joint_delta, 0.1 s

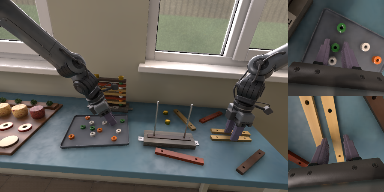R joints 61 46 -119 99 -42 -26 44, 314 -263 32, 0 0 -100, -100 -5 0, 36. L joints 44 56 -101 92 -18 -8 -135, 361 249 22, 19 -40 -90, -91 -42 0, 30. Torso joints 556. Base. Camera -188 110 429, 89 0 -45, 4 -100 6

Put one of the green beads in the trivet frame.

L500500500500500500500470 B500500500
